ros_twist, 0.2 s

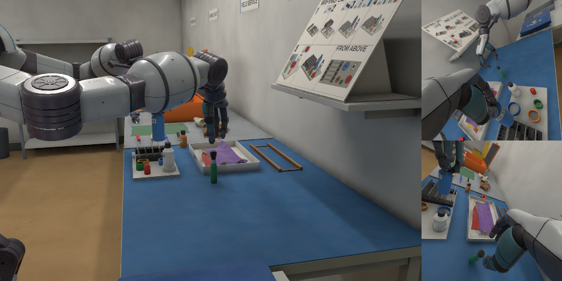R 873 -28 163, 0 1 -100, 39 92 1, 49, tips 21 23 153, 30 93 155, 6 93 154. L 672 208 212, 9 0 -100, -78 62 -7, 8, tips 22 -44 152, 30 -70 153, 5 -75 155. Base. Camera 765 -1241 455, 7 97 -25, 100 -8 -2

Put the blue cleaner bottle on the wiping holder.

right_twist: {linear: {x: 0.000, y: 0.000, z: 0.000}, angular: {x: 0.00, y: 0.00, z: 0.00}}
right_gripper: {position: 0.049}
right_thumb: {thumb_x: 0.000, thumb_y: 0.000, thumb_z: 0.000}
right_index: {index_x: 0.000, index_y: 0.000, index_z: 0.000}
right_middle: {middle_x: 0.000, middle_y: 0.000, middle_z: 0.000}
left_twist: {linear: {x: 0.066, y: -0.115, z: -0.022}, angular: {x: 0.00, y: 0.00, z: 0.00}}
left_gripper: {position: 0.000}
left_thumb: {thumb_x: 0.000, thumb_y: 0.000, thumb_z: 0.000}
left_index: {index_x: 0.000, index_y: 0.000, index_z: 0.000}
left_middle: {middle_x: 0.000, middle_y: 0.000, middle_z: 0.000}
cmd_vel: {linear: {x: 0.000, y: 0.000}, angular: {z: 0.00}}
